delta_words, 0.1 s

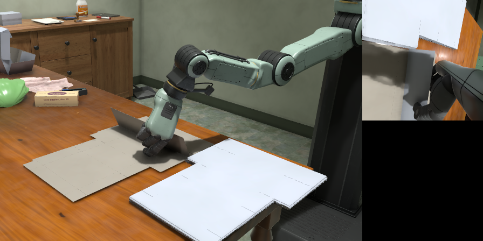R -74 471 1014, -49 68 55, -11 57 -81, 41, tips 19 15 142, 19 98 143, 8 52 89, -13 48 80. Camera 1281, 2 38 93, 100 -4 0

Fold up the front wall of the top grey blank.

R left 8 down 5 near 9 tipnear 4 open 2t500500500i499505500m500500500r500500501
